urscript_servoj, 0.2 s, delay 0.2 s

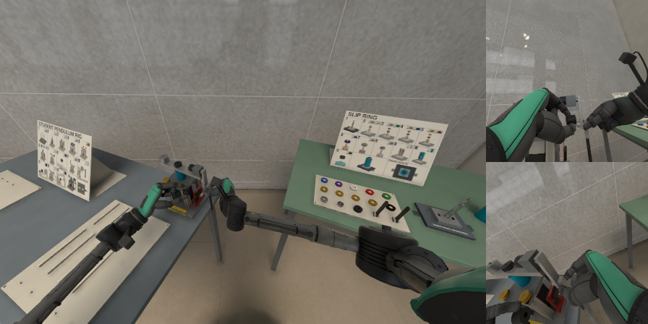R joints 42 29 -70 101 -17 -56 146, 560 15 911, 55 68 -49, 77 -63 -1, 2, tips 16 33 124, 16 56 126, 7 45 62, -10 43 56, -22 42 51. L joints 17 37 -30 84 -16 38 85, 529 102 939, 33 -88 -35, -58 10 -81, 6, tips 15 -32 124, 16 -62 125, 6 -45 64, -10 -42 58, -22 -41 52. Torso joints 305. Base. Head -12 34. Camera 116 -18 1374, 77 -17 -62, -20 -98 1
servoj([0.7259, 0.5131, -1.2138, 1.7595, -0.2965, -0.9823, 2.5524]) # right
rq_move(249) # right
set_thumb([0.016, 0.033, 0.124]) # right
set_index([0.016, 0.056, 0.126]) # right
set_middle([0.007, 0.045, 0.062]) # right
set_ring([-0.010, 0.043, 0.056]) # right
set_little([-0.022, 0.042, 0.051]) # right
servoj([0.2974, 0.6392, -0.5280, 1.4670, -0.2841, 0.6619, 1.4757]) # left
rq_move(238) # left
set_thumb([0.015, -0.032, 0.124]) # left
set_index([0.016, -0.062, 0.125]) # left
set_middle([0.006, -0.045, 0.064]) # left
set_ring([-0.010, -0.042, 0.058]) # left
set_little([-0.022, -0.041, 0.052]) # left
set_torso([0.305])
set_base([0.000, 0.000, 0.0000])
set_head([-0.2024, 0.5992])

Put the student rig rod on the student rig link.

servoj([0.7061, 0.4977, -1.2186, 1.7964, -0.3181, -1.0279, 2.5473]) # right
rq_move(255) # right
set_thumb([0.019, 0.057, 0.115]) # right
set_index([0.021, 0.031, 0.114]) # right
servoj([0.5104, 0.7569, -0.7221, 1.4143, -0.3645, 0.6677, 1.7253]) # left
rq_move(255) # left
set_thumb([0.017, -0.039, 0.122]) # left
set_index([0.016, -0.057, 0.124]) # left
set_ring([-0.011, -0.042, 0.058]) # left
set_little([-0.021, -0.040, 0.053]) # left
